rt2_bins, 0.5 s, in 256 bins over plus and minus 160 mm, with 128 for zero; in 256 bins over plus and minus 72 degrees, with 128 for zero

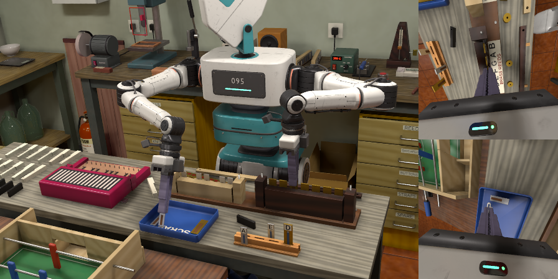R 615 -77 59, 44 0 -90, -90 1 -44, 2. L 422 283 114, 1 0 -100, -100 0 -1, 3. Base. Camera 1779 690 906, -81 -41 -41, -42 91 -8

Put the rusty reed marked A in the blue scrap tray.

0 128 128 124 128 128 128 158 128 128 124 128 128 128 208 128 128 128
